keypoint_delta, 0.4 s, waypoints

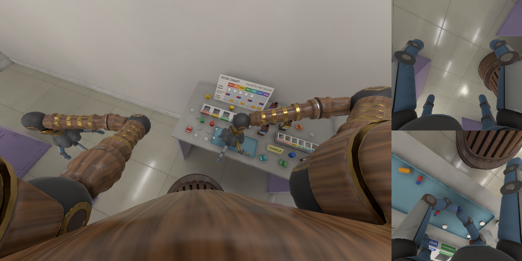R 214 816 310, 0 100 -1, -83 1 55, 3, tips 0 -10 162, 137 0 165, 0 12 163, -138 0 165. L -681 768 286, 0 100 0, 67 0 74, 195, tips 0 110 179, 110 0 179, 0 -110 179, -110 0 179. Camera 840, 0 90 44, 100 0 0

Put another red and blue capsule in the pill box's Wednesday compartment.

R499480500497499503505499498t500501499i499500501m500497499r500500500 L500500500
